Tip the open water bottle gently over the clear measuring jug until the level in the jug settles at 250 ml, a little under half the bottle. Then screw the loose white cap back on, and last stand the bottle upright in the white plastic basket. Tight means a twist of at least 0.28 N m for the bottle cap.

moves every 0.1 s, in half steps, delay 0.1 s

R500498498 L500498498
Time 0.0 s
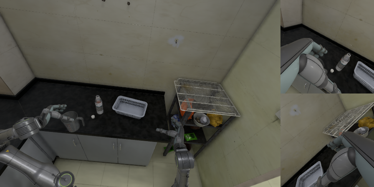C543 R560669372442535574578498562114t518487647i525624648m505625649r485625645l467623622e580733290 L402671383559565549566497425114t518513647i525376648m505376649r485375645l467377622e320686332

R500496498
R501492496e500494500 L501492496e500494500
R501484496e500488500 L499484496e500486500
R501476496e500478500 L499474496e500476502
R501468496e500470500 L499466496e500468502
R500458498e500460500 L500458498e500458502
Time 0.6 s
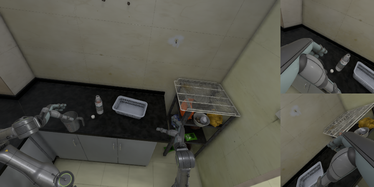C543 R560666372442535574578498562114t518487647i525624648m505625649r485625645l467623622e580730290 L402668383559565549566497425114t518513647i525376648m505376649r485375645l467377622e320683331

R498450498e500452500 L500450498e500450500
R498440498e500442500 L500440498e501442494
R499432496e500434500 L501432496e500434486
R501426496e500430500 L501426496e501428482
R501428496e500432500 L501428496e502430488
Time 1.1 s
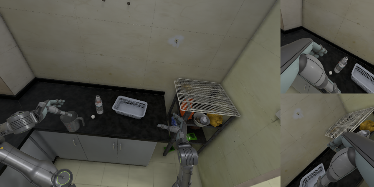C543 R560655372442535574578498562114t518487647i525624648m505625649r485625645l467623622e580719290 L402657383559565548566497425114t518513647i525376648m505376649r485375645l467377622e320672330

R501432496e500434500 L500432498e501434494
R500436498e500438500 L500436498e500438500
R500438498e500440500 L500438498e500440502
R500438498e500440500 L499438496e500440502
R499438496e500440500 L499438496e500440502
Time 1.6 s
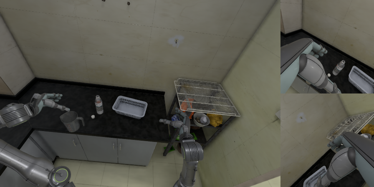C543 R560643372442535574578498562114t518487647i525624648m505625649r485625645l467623622e580706290 L402644383559565549566497425114t518513647i525376648m505376649r485375645l467377622e321660329

R499438496e500440500 L501438496e500438500
R499436496e500438500 L500436498e500436498
R501438496e500440500 L500438498e500438500
R500440498e500442500 L500440498e500442502
R500442498e500444500 L499442496e499444504
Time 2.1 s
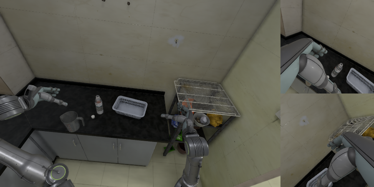C543 R560631372442535574578498562114t518487647i525624648m505625649r485625645l467623622e580695290 L402633383558565549566497425114t518513647i525376648m505376649r485375645l467377622e321648329

R500442498e500444500 L501442496e499444504
R499438496e500440500 L499438496e500440500
R499438496e500440500 L501438496e500440500
R499438496e500442500 L501438496e500440502
R501436496e500440500 L501438496e500438502
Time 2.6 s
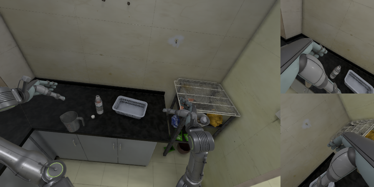C543 R560620372442535574578498562114t518487647i525624648m505625649r485625645l467623622e580683290 L402621383559565549566497425114t518513647i525376648m505376649r485375645l467377622e321637329

R500436498e500438500 L500436498e500436500
R500436498e500438500 L498436498e500438500
R501438496e500440500 L498438498e500440502
R501438496e500440500 L499438496e500440498
R501440496e500442500 L501440496e500440500
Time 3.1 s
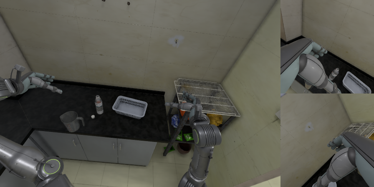C543 R560608373442535574578498562114t518487647i525624648m505625649r485625645l467623622e580672290 L402610383559565549566497425114t518513647i525376648m505376649r485375645l467377622e321626329

R499438496e500440500 L501438496e500438498
R499440496e500442500 L501440496e499442504
R499440496e500442500 L501440496e499440504
R501436496e500440500 L501436496e500438500
R500436498e500440500 L500436498e500438502
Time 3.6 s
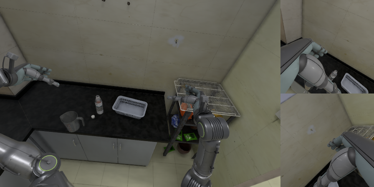C543 R560597372442535574578498562114t518487647i525624648m505625649r485625645l467623622e580660290 L402599383559565549566497425114t518513647i525376648m505376649r485375645l467377622e320614329

R501434496e500438500 L499434496e500436498
R499436496e500438500 L499436496e500438500
R499438496e500440500 L499438496e500438500
R501440496e500442500 L501440496e500440502
R501440496e500442500 L501440496e499442504
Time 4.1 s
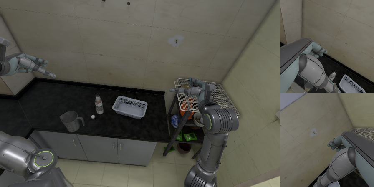C543 R560585372442535574578498562114t518487647i525624648m505625649r485625645l467623622e580649290 L402587383559565549566497425114t518513647i525376648m505376649r485375645l467377622e321602329

R501440496e500442500 L501440496e499440504
R501438496e500442500 L500438498e499440504
R499440496e500444500 L498440498e501442506
R499446496e500448500 L499446496e500448514
R498454498e500456500 L499454496e499456520
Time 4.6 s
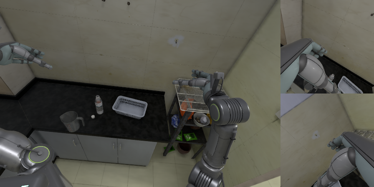C543 R560574372442535574578498562114t518487647i525624648m505625649r485625645l467623622e580638290 L402576383559565549566497425114t518513647i525376648m505376649r485375645l467377622e320591330

R500464498e500466500 L501464496e499464516
R500474498 L501472496e500474510
R501482496 L501482496
hold
hold
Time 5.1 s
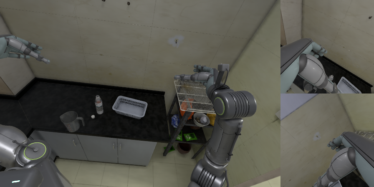C543 R560570373442535574578498562114t518487647i525624648m505625649r485625645l467623622e580633290 L402571383559565549566497425114t518513647i525376648m505376649r485375645l467377622e320586332

hold
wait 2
R501496496 L501494496
R501488496e500490500 L499486496e500488500
R501474496e500478500 L499474496e500476502
R499460496e500462500 L499460496e499462504
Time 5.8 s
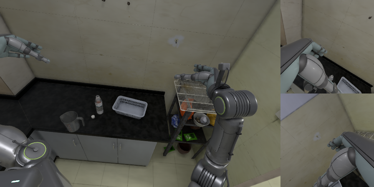C543 R560569373442535574578498562114t518487647i525624648m505625649r485625645l467623622e580631290 L402570383558565549566497425114t518513647i525376648m505376649r485375645l467377622e320585331

R499446496e500448500 L501448496e500448498
R499434496e500436500 L501434496e502436486
R501428496e498430500 L501428496e501430482
R501430496e500432500 L499430496e502432486
R501434496e500438500 L499434496e501436492
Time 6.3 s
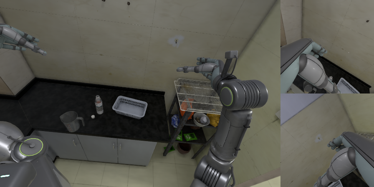C543 R560558373442535574578498562114t518487647i525624648m505625649r485625645l467623622e580620290 L402559383559565549566497425114t518513647i525376648m505376649r485375645l467377622e320574329

R499438496e500440500 L501438496e501438496
R499438496e500440500 L500438498e500438498
R499440496e500442500 L501440496e500442502
R501438496e500442500 L499438496e500440502
R501438496e500440500 L499438496e500440500
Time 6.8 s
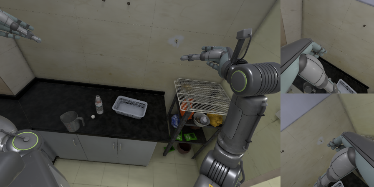C543 R560546373442535574578498562114t518487647i525624648m505625649r485625645l467623622e580608290 L402548383559565549566497425114t518513647i525376648m505376649r485375645l467377622e321562329

R501440496e500442500 L501440496e500442502
R501440496e500442500 L501440496e500440502
R499440496e500442500 L501440496e499440504
R499438496e500440500 L499438496e500438500
R499440496e500442500 L499440496e500440502
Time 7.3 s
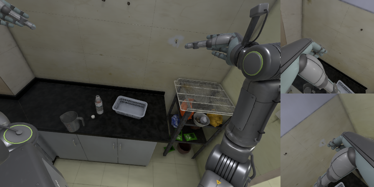C543 R560535373442535574578498562114t518487647i525624648m505625649r485625645l467623622e580597290 L402536383559565549566497425114t518513647i525376648m505376649r485375645l467377622e321551329

R499440496e500442500 L499440496e500442500
R501442496e500444500 L501442496e500444502
R501442496e500444500 L501442496e500442502
R501444496e500446500 L501444496e499444506
R501450494e502452500 L501450496e499450516
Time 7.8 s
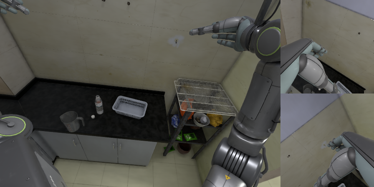C543 R560524373442535574578498562114t518487647i525624648m505625649r485625645l467623622e580586290 L402525383559565549566497425114t518513647i525376648m505376649r485375645l467377622e321540329

R499460494e502462500 L499460494e498460522
R499474496 L499474496e499474518
hold
hold
L501496496
